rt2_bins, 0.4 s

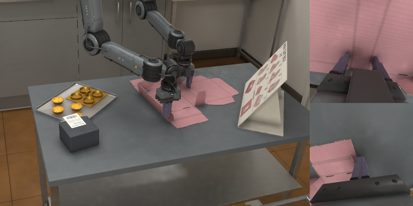R 419 -228 44, -1 0 -100, -55 -84 1, 0. L 350 75 15, 0 0 -100, -55 -84 0, 70. Base. Camera 1052 -1632 1006, -38 77 -51, 88 47 6

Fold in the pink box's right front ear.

0 127 175 128 128 128 128 254 128 128 128 128 128 128 65 128 128 128
